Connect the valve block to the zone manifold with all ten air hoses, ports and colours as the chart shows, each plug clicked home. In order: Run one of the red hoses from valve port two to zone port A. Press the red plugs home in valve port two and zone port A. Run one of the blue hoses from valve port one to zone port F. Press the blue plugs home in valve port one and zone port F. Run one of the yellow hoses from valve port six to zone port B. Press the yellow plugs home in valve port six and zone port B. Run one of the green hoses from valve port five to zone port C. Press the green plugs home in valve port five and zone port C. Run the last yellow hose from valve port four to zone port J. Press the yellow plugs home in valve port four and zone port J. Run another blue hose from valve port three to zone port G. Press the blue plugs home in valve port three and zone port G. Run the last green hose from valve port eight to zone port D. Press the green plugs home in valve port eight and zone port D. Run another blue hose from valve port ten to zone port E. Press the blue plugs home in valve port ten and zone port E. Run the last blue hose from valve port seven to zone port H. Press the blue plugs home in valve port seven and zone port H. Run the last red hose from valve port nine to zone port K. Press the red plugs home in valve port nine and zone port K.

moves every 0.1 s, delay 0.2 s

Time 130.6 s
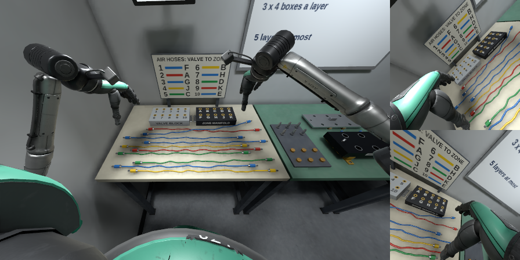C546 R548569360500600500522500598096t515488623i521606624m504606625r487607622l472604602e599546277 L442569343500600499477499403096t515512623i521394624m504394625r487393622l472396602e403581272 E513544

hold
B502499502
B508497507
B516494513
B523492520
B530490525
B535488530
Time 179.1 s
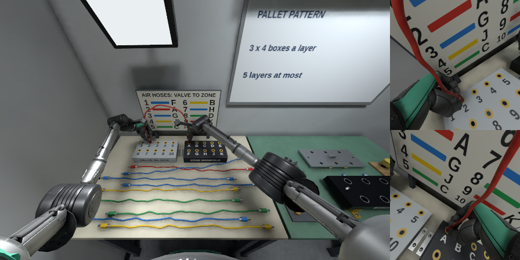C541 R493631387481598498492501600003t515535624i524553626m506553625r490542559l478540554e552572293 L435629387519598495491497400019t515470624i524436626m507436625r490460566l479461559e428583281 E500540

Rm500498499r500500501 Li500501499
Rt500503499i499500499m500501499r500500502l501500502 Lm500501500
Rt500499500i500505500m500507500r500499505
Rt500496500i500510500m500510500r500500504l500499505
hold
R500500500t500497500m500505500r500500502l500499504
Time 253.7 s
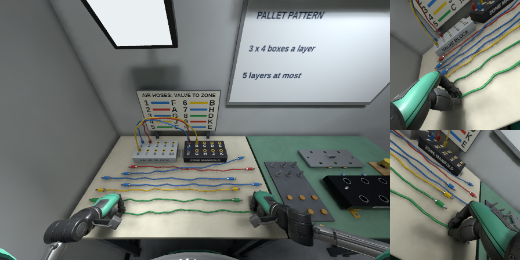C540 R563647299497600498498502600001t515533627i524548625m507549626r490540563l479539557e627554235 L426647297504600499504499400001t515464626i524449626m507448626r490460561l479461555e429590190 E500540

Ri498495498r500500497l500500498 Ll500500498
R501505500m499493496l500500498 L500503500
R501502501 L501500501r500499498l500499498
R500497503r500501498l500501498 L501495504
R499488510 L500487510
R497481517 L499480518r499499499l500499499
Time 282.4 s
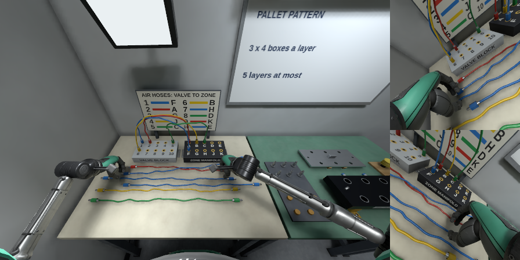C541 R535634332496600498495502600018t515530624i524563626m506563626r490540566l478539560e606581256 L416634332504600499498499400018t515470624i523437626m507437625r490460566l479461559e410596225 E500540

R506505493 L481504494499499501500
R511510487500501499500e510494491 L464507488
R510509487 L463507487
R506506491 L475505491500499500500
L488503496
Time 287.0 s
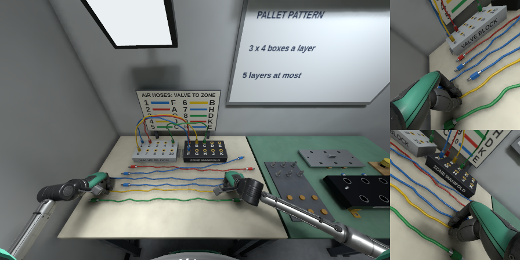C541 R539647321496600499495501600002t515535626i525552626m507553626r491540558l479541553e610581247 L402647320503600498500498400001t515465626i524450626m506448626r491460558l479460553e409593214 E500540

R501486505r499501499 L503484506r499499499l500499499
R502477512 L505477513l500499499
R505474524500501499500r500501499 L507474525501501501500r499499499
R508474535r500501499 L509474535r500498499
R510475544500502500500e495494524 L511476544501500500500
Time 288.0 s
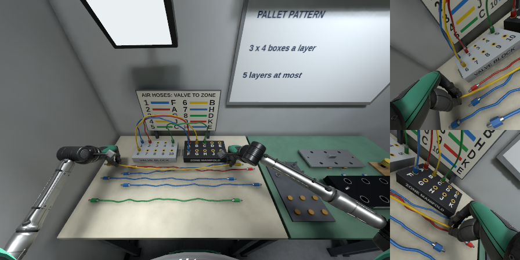C541 R545629349498600499498501600002t515536626i525552626m507553626r490543556l478541551e606577263 L410628349502600500499500400001t515464626i524450626m506448626r490457556l478458551e407594242 E500540

R508513531 L508513529501500501500
R505518520 L505518519
R502517509 L502517508
R501512502 L501512502
L500506499501499500500
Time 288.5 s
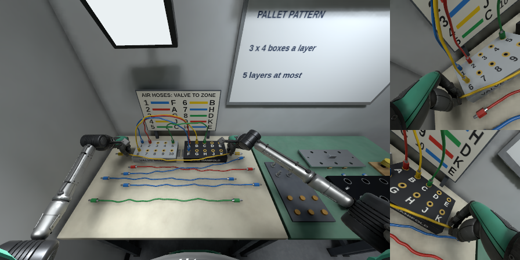C541 R549634364499600500500500600001t515536626i525552626m507553626r490543556l478541551e599579269 L414634363501600500499500400001t515464626i524450626m506447626r490457556l478458551e412593254 E500540

R500502499
L500500499501500500500
hold
hold
hold
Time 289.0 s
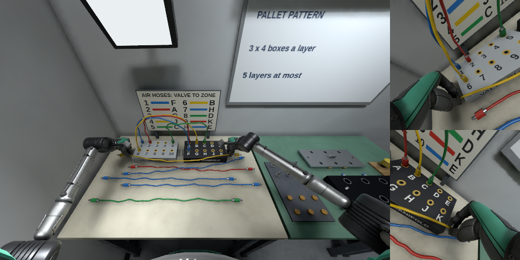C541 R549636364499600501500499600001t515536626i525552626m507553626r490543556l478541551e599579269 L414636363501600502499502400001t515464626i524450626m506447626r490457556l478458551e413594254 E500540

hold
hold
R500501500
hold
hold
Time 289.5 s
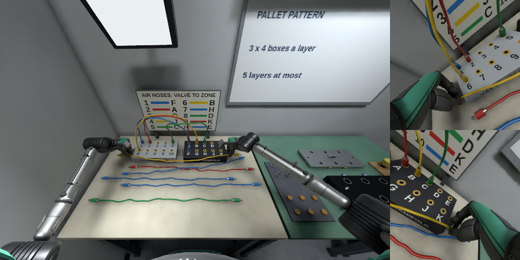C541 R549636364499600501500499600001t515536626i525551626m507553626r490543556l478541551e599579269 L414636363501600502499502400001t515464626i524450626m506447626r490457556l478458551e413594254 E500540

hold
Rt501514495i498494498m499496497r500500501 Lt501485495i499504498m500504497r500500501l500500501
Rt501504498i499503500m500504499r500500503l500500502 Lt500496498i500495501m500496499r500501502
Rt500493499i501514500m500513499r500498508l501497505 Lt500507498i500485501m500487499r500501505l501502505
Rt500489499i501517500m500516500r500499506l500498505 Lt500511498i500481500m500484499r500502505l501503507
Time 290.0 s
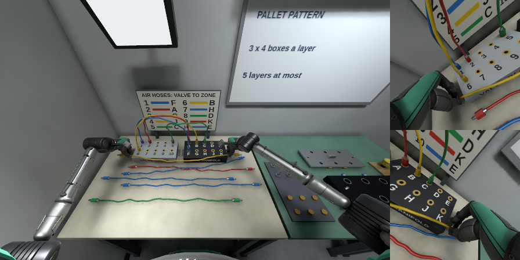C541 R549636364499600501500499600002t515535626i524551626m506554626r490542557l478541552e599579269 L414636363501600502499502400001t515465626i524450625m506446626r490457557l478458551e413594254 E500540

Rt500487500i501517499m500513500l500499503 Lt500513499i500483499m500487500r500501504
Rt500493500i500514498m500506500r500500502l500500502 Lt500508500l500501504
Ri498509498r500500502 Li500497500r500500502
Ri498504499l501500502 Lt500500501r500500502
Ri499498501r500500502 Lr500500502
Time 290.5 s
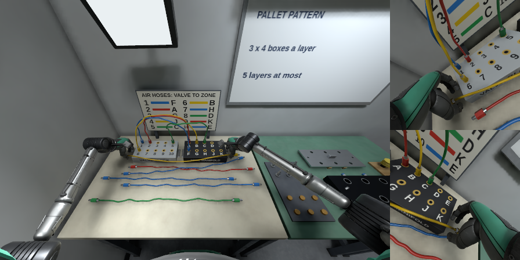C541 R549636364499600501500499600031t515524625i524572624m506569625r490541564l478539557e599580269 L414636363501600502499502400031t515476624i524430626m506430625r490459562l478461559e413594254 E500540

Rl500500502 Lt500499500r500500502
Ri501496501r500499501
Rl500500501
R500498500 L500498500r500501501
R500496500 L500496500
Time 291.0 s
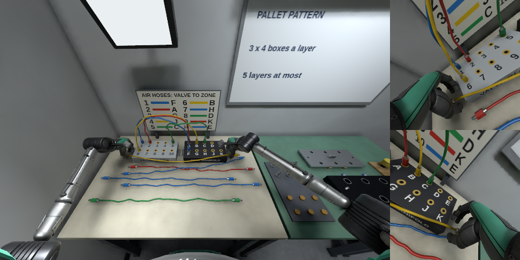C541 R549636364499600501500499600030t515524625i524569626m506569625r490540566l478539560e599580269 L414636363501600502499502400030t515475624i524431626m506430625r490459565l479461559e413594254 E500540

R501495500500500497500 L499495501500500503500
R501495500500500493500 L499496501500500507500
R501497500500499489500 L498498500500501511500
R503500500500499485500 L498500500500501515500
R503502500500499483500 L497502500500501517500
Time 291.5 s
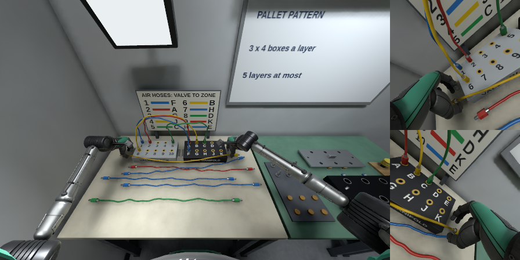C541 R549634364508600501499499600030t515524625i524569626m506569625r490540566l479539560e598579271 L413634363493600502498502400030t515475624i524431626m506430625r490460566l479461559e413594254 E500540

R503502501500499483500 L497502501500501517500
R503503500500499483500 L497503501500502517500
R503503500501498483500e490498511 L497503500500502517500
R503503500501498482500 L497503500500501517500
R503502501500499482500 L497503500500501517500
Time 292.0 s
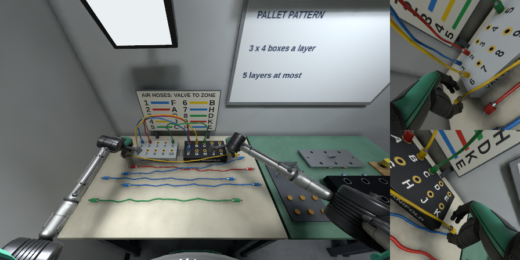C541 R552636364537593502497499600030t515524625i524569626m506569625r490540566l479539560e593579275 L410635363463593503496501400030t515475624i524431626m506430625r490460566l479461559e413594254 E500540

R503503500500499483500 L497504500500501517500
R503503500500499483500 L497504500501501518500
R503503500500499484500 L497503500501501516500
R503502500500499488500 L498503500500501512500
R502501500500499493500 L498501500500501508500
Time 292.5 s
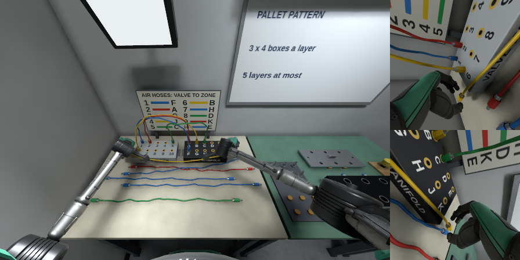C541 R555637364564577503495500600030t515524625i524569626m506569625r490540566l479539560e586580280 L407636363437577504494500400030t515475624i524431626m506430625r490460566l479461559e415595255 E500540

hold
R500500500500500499500 L500500500
hold
hold
R499502500502500497500 L500502500501500503500
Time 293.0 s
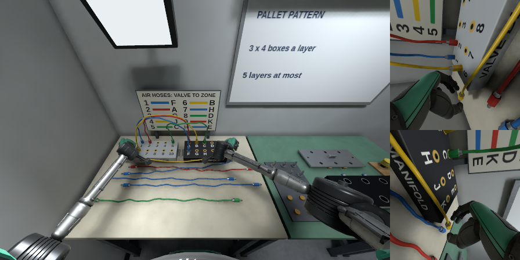C541 R556637364569573504494501600030t515524625i524569626m506569625r490540566l479539560e584580280 L407637364432573505493500400030t515475624i524431626m506430625r490460566l479461559e416595255 E500540

R499505501503500494500 L500504501501500507500
R499507501504499491500 L501507501502501510500
R499507502505499491500 L500507502503501511500
R498507501505500491500 L500508501502501511500
R499506501504500492500 L500507501502500509500
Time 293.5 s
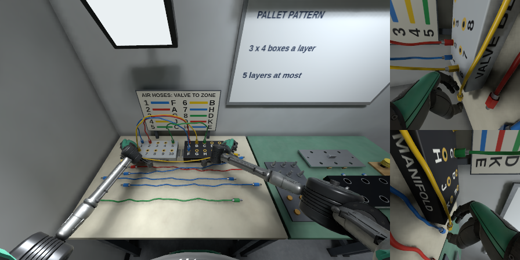C541 R556639365576565508493496600030t515524625i524569626m506569625r490540566l479539560e580581281 L406639364423564507492502400030t515475624i524431626m506430625r490460566l479461559e418596256 E500540

R499504501 L501505501501500506500i500500499
hold
hold
R501501501
hold
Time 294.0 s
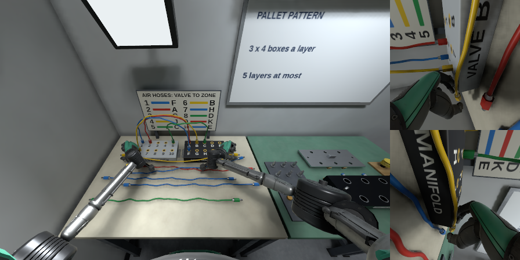C540 R556640366580559510493492599030t515524625i524569626m506569625r490540566l479539560e577582282 L406640365419557510492505400030t515475624i524431625m506430625r490460566l479461559e419596256 E500540

hold
Rt500504500i500496500m500497500 Lt500497500i500501500m500503500
Rt500506500i500494500m500495500 Lt500495500i500503500m500504500
Rt500506500m500495500 Lm500505500
Rt500506500i500494500m500495500 Lt500496500i500503500m500505500
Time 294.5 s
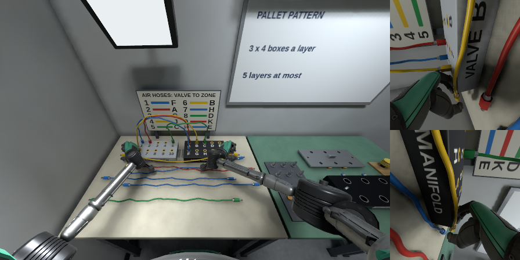C541 R556640366580559510493493599024t515527625i524566626m506567625r490540566l479539560e577582282 L406640365418557510491504400026t515473624i524432625m506432625r490460566l479461559e419596256 E500540

Rt500505500i500494500m500495500 Lt500496500i500503500m500505500
Rt500505500i500494500m500495500 Li500503501m500505500
Rt500505500i500494500m500495500 Lt500496500i500503500m500505500
Rt500501500i500497500m500495500 Lt500496500i500504500m500505500
Rt500505498i499497499m500498499 Lt500496500i500505500m500505500
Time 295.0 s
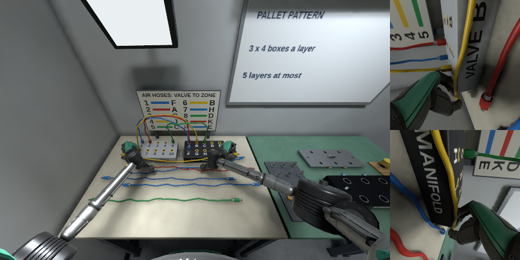C541 R556640366580559510493493599011t515533625i524558626m506560626r490540566l479539560e577582282 L406640365418557510491504400014t515468624i524436625m506440625r490460566l479461559e419596256 E500540

Rt501510497i499496498m500497498r500500498l500500498 Lt499501500m500499500
Rt501514495i498495497m499496497r500500497l501500497 Li500505500m500499499
Rt501513496 Li500505500
Ri499494498m499495498r500500497l501501497 Li500506500
Ri499493498m500494498r500500497 Lt501493498i500501499m500502499
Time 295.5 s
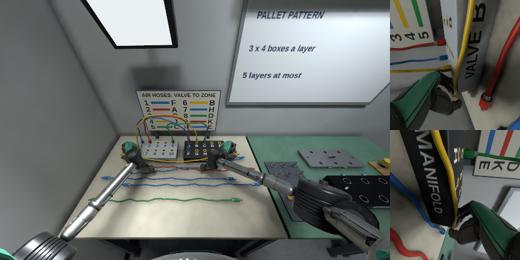C541 R556640366580559510493493599009t515535624i524558625m506560625r490540563l479539557e577582282 L406640365418557510491504401012t515469625i524442626m506440625r490460566l479461559e419596256 E500540

Rl500500498 Lt502488497i499502498m500504499r500500498l500499498
Rr500500497l500500498 Lt502485496i499503498m500505498r500500497l501500497
Lt502488497l501499497
Rr500501497l500501498 Lt501490497i499505498m499505498r500500497l501499498
Lr500500497l501499498
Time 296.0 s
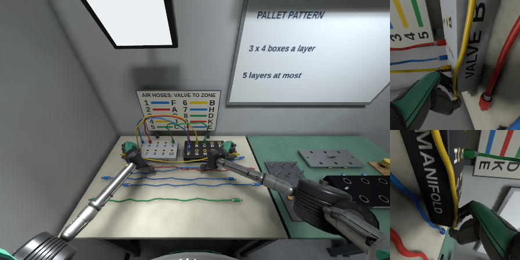C541 R556640366580559510493493599008t515535624i524557625m506560625r490540559l479540554e577582282 L406640365418557510491504401009t515465624i524442626m507441625r490460563l479461557e419596256 E500540

Ll500500498
Rr499501498l500501498 Lr500500497l500500498
hold
Lr500499497l500499498
Rr500502499
R500500502
Lr499499498l500499498
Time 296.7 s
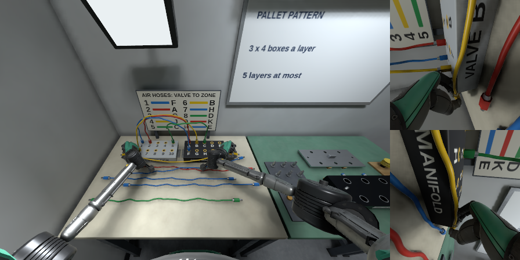C541 R556640366580559510493493599008t515535624i524557625m506560625r490542556l478542551e577582282 L406640365418557510491504400009t515465624i524442625m506441625r491459558l479459552e419596256 E500540

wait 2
Lr500498499
R501501501
L502500501
R500497501500500502500 L502497501499499499500
R499491500499500505500 L503491500498500495500
R498483500498500510500 L504481498498500490500
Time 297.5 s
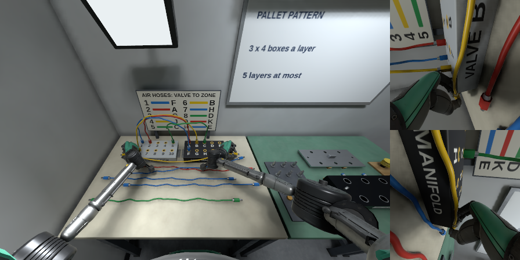C541 R556640366580560510493492599008t515535624i524557625m506560625r490543556l478542551e578582282 L406640364419558510491504400009t515465624i524442625m506441625r490457555l478458551e419596256 E500540

R497476500498500514500 L504474496498500486500
R494473500498499517500e522490498 L508472494497500483500
R492475499498499518500e520490498 L512474493497501482500
R490479499498500519500 L518478493497501481500
R489483499497500519500 L523483492497501480500
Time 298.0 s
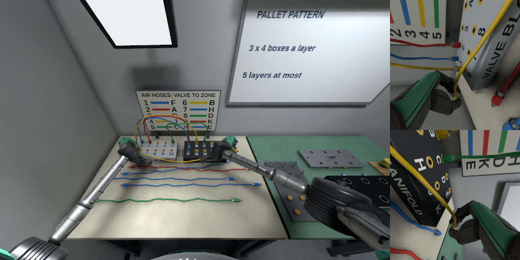C541 R553631366565575509493494600008t515535624i524557625m506559625r490543556l478542551e587578280 L409630362433574508491502400009t515465624i524442625m506441625r490457555l478458551e414595253 E500540

R489486499497499519500 L526486492497501480500t501491498m500504499
R488486499498499519500 L526487492497501481500t501490497
R488486499498499519500 L526487492497500481500
R488487499498499519500 L526487492497500480500t501491497
R488490500497499519500 L527489493497501480500t501492498i499504499
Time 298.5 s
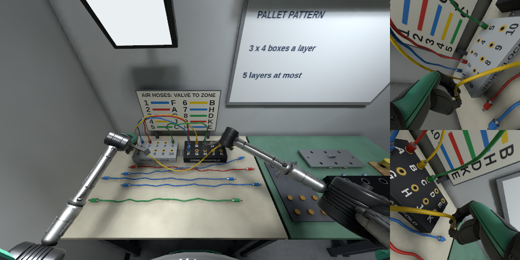C541 R546623365536593506493496600008t515535624i524557625m506560625r490543556l478542551e592577278 L423623358462593505489501401009t515465624i524442625m506441625r490457555l478458551e416596252 E500540

R487492501497500519500 L528491496497501481500t500493498m500503499
R486497503498500519500 L529495500497501481500r500500501l500500501
R485502504498499519500 L530498503497501480500
R485505505498499520500 L530501505497501480500
R485506506498499519500e499503497 L530502506497501481500
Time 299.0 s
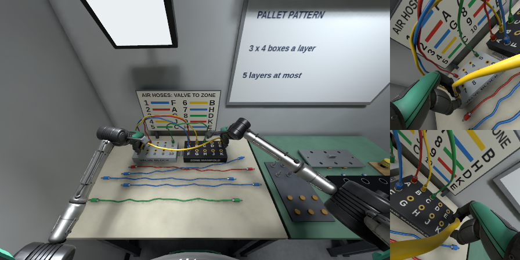C541 R538620365503600502493498600008t515535624i524557625m506560626r490543556l478542551e594578275 L439619356497600500487500401009t515466624i524442625m506441625r490457556l478458551e422598254 E500540

R485507505498499518500 L529503509497501482500
R487506505498500516500 L526503514498501484500
R491505504498500513500t501511497m500493497 L518502523499500487500
R495503504499500509500 L510502532499500491500
R498503503500500506500 L504502541499500494500t501491497m500504498
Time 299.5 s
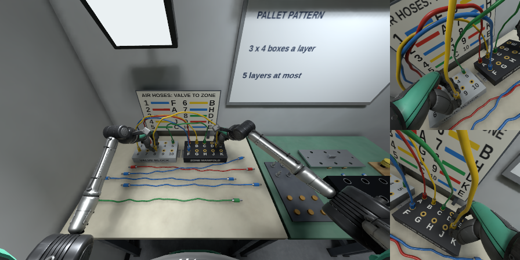C541 R529623368471596498492500600008t515535624i524557625m506560626r490543556l478542551e592581274 L455620361528596495485499401009t515466624i524442625m506441625r490457557l478458551e429598261 E500540

R499503503500500504500 L501502545500500496500t502490497m500505498
R500503503500500503500 L500504542500500497500t502489497i499505499r500500499e498475536
R499505503500500503500 L499508535500500498500i499505498
R499509503 L497514525t501490497i499506498l500500499
R498512502 L500518515e503489512
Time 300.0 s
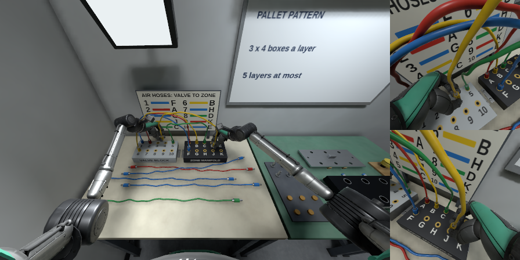C541 R528624370462593497492500600008t515535625i524557625m507559625r490543556l478542551e592581273 L457621381537593492484498401009t516465624i524441626m506441625r490457556l478458551e431586279 E500540

R499511502 L500518507501499500500e498495504
R500508501 L499513503e496498501
R500504501500500500500 L499507501t501492498i499505499e498499500
Lt500493498i499504499m500504498
Lr500500501l501500501
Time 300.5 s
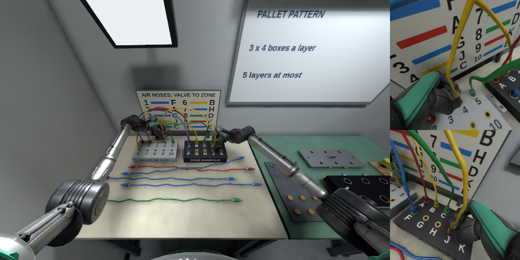C541 R527629371462592497492500600008t515535625i524557625m507559625r490543556l478542551e590582274 L457629387538592493485499401008t516465624i524442625m506441625r490457556l478458551e431582283 E500540

hold
hold
hold
hold
R500499499
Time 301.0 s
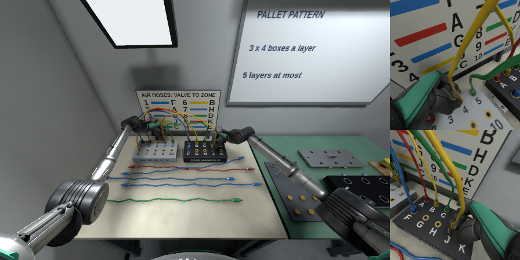C541 R527630371461592497492500600008t515535625i524557625m507559625r490543556l478542551e590582274 L457629387538592493485499401009t515466624i524442626m506441625r490457557l478458551e431582283 E500540

hold
hold
hold
hold
hold
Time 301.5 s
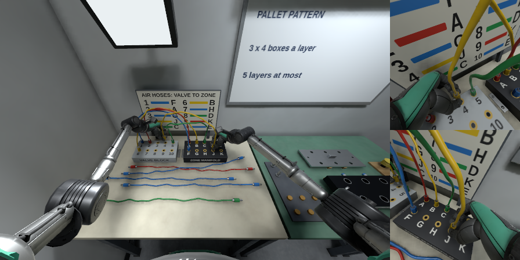C541 R527630371461592497492500600008t515535625i524557625m507559625r490543556l478542551e590582274 L457629387538592493485499401009t515466624i524442626m506441625r490457557l478458551e431583283 E500540

Rt502511496i499495498m499493496
hold
R499499500498500498500 L501501498499500501500
R499499500497500494500 L502503496
R499500501497500494500 L503505496498500501500
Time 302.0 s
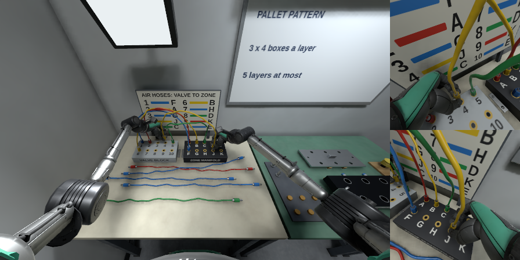C541 R527630371462592497492500600008t515535624i524557625m506559625r490543556l478542551e590582274 L457629387538592493485499401009t515466624i524442626m506441625r490457557l478458551e431583283 E500540

R499503500498500496500 L502505498
R500505500 L501505499
R500505500 L500505499
R500504500 L500505499
R500503500 L500504500
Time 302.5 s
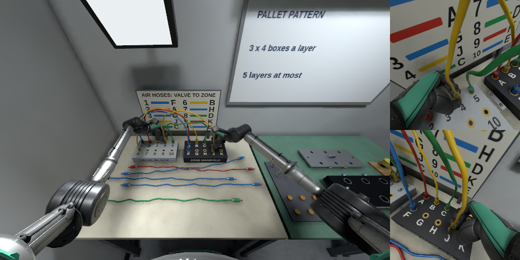C541 R527631371468595493492505600008t515535624i524557625m506559625r490543556l478542551e588582276 L458632386537593491485497401009t515466624i524442626m506441625r490457557l478458551e432583283 E500540

R500502500 L500503500
hold
Lt502492498
Lt502491497m500505498
Lt502489497i499505498
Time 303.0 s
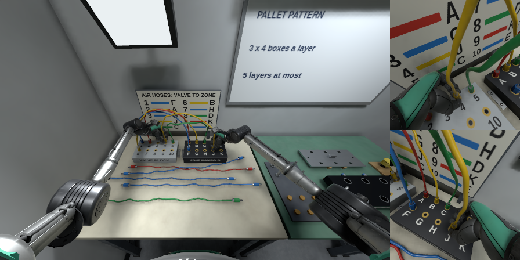C541 R527632371468594493492504600008t515535624i524557625m506559625r490543556l478542551e587582276 L458633386537593491485497401009t515466624i524442626m506441625r490457557l478458551e432583283 E500540

R500502500499500501500t501515496i498493498m500492497 L500503500499500500500t502485495i499507497m499507497
R501505500498500502500 L500504500498500500500r499500499
R501507500t501516495 L500506500t501485495l500500499
R501509500499500501500m499491496 L500508500i498507498
L500509500
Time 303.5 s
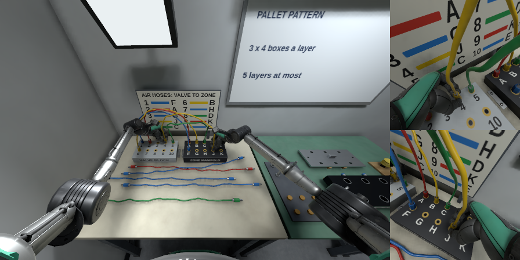C541 R527633371466594492492506600008t515535624i524557625m506559625r490543556l478542551e587582277 L458634387537592490485496401008t516465624i524442625m506442624r490457556l478458551e433582284 E500540

R500506500 L500507500
hold
hold
R500501501500500500500 L500501501500500500500
hold
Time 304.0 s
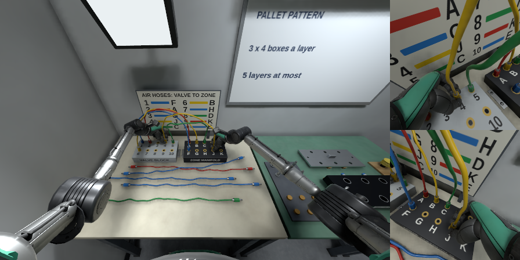C540 R527634372465594492492505600007t515536624i524557625m506559625r490543556l478542551e587582277 L458635387537592490485496401008t516465624i524442625m505442624r489457556l478458551e433582285 E500540

R500501501 L500501501
hold
hold
R500500501 L500500501
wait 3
Rt500510497i499495498m500495498 Lt500490497i499505498m500504498
Rt500502500i500499500m500499500 Lt500498500i500501500m500501500
Rt500499500i500501500m500501500 Lt500501500i500499500m500499500
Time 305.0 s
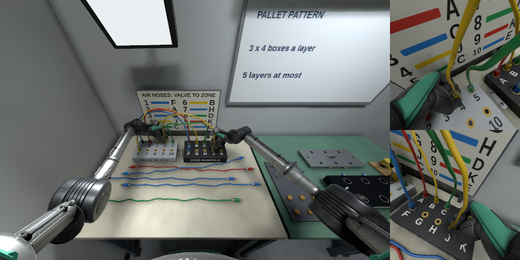C541 R527633372465594492492505600010t515533625i524558626m506560625r490543556l478542551e587582276 L458634387537592490485496401011t516467625i524441626m505441625r489457556l478458551e433582284 E500540

Rt500499500i500502500m500502500 Lt500501500i500498500m500498500
Rt500499500i500502500m500502500 Lt500501500i500498500m500498500
Rt500498500i500503500m500503500 Lt500502500i500497500m500497500
Rt500497500i500504500m500503500 Lt500503499i500497500m500498500
Rt500497499m500501500
Ri500503500r500499501l500499501 Lt500501500i500498500m500499500r500501502l500501501
Rm501500500r500499502 Lr500501504l500502504
